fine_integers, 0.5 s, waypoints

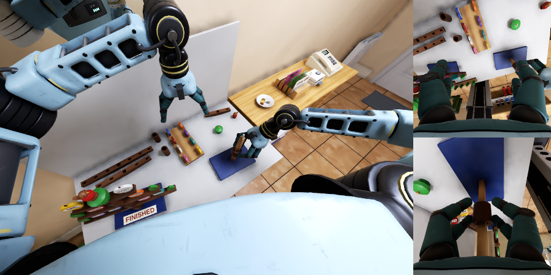R 320 -217 129, 1 48 -88, -100 2 0, 31, tips 19 -24 131, 19 24 131, -19 25 131, -19 -24 131. L 411 -19 333, 0 0 -100, 0 -100 0, 112, tips 19 66 131, 19 -66 131, -19 -66 131, -19 66 131. Base. Head -14 60. Camera 118 -18 662, 48 -12 -87, -24 -97 0
31999,-21728,12909,-19239,19575,4890,3143,1858,-2377,13061,1857,2386,13121,-1857,2463,13113,-1857,-2435,13096,41116,-1873,33302,-31393,5,0,11170,1857,6611,13104,1857,-6610,13103,-1857,-6609,13103,-1857,6615,13101,0,0,0,-2430,10488

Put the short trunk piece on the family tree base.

32033,-21852,5403,-19232,19598,4795,3164,1858,-2393,13064,1857,2413,13082,-1857,1368,12814,-1857,-1459,12825,41119,-1871,33287,-31404,4,-4,11170,1857,6611,13104,1857,-6610,13103,-1857,-6609,13103,-1857,6615,13101,6,0,-1,-2432,10480
